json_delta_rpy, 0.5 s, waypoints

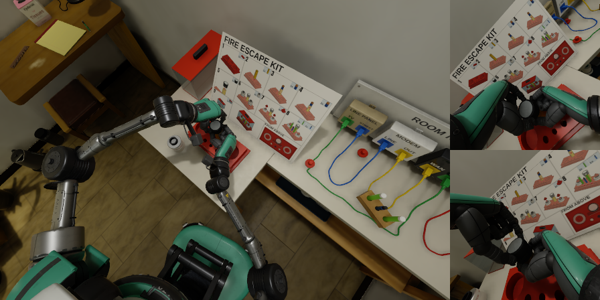R 634 123 87, 49 83 -28, 86 -51 1, 3, tips 18 34 122, 19 56 123, 6 47 61, -10 43 56, -22 42 51. L 626 110 134, 0 2 -100, -89 45 1, 23, tips 16 -20 124, 15 -73 125, 6 -44 65, -10 -41 58, -21 -40 52. Base. Camera 401 -132 754, 24 26 -94, 44 -89 -13

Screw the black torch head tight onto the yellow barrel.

{"right": {"position": {"x": 0.0, "y": -0.3, "z": 0.8}, "rotation": {"roll": 0.1, "pitch": -0.1, "yaw": 0.0}, "grip": 0.00, "thumb": {"thumb_x": 1.3, "thumb_y": 26.9, "thumb_z": -12.0}, "index": {"index_x": 1.2, "index_y": -18.2, "index_z": -9.0}, "middle": {"middle_x": 0.0, "middle_y": -1.2, "middle_z": 1.5}, "ring": {"ring_x": -0.1, "ring_y": 0.3, "ring_z": -0.2}, "little": {"little_x": 0.7, "little_y": -0.8, "little_z": 0.6}}, "left": {"position": {"x": 1.1, "y": 0.9, "z": -0.1}, "rotation": {"roll": -0.6, "pitch": -0.4, "yaw": -56.3}, "grip": 0.09, "thumb": {"thumb_x": -0.1, "thumb_y": -14.6, "thumb_z": -2.9}, "index": {"index_x": 1.9, "index_y": 14.7, "index_z": -2.9}, "middle": {"middle_x": 0.0, "middle_y": -1.0, "middle_z": -2.0}, "ring": {"ring_x": 0.0, "ring_y": -1.7, "ring_z": -1.8}, "little": {"little_x": 0.0, "little_y": -1.0, "little_z": -1.0}}}
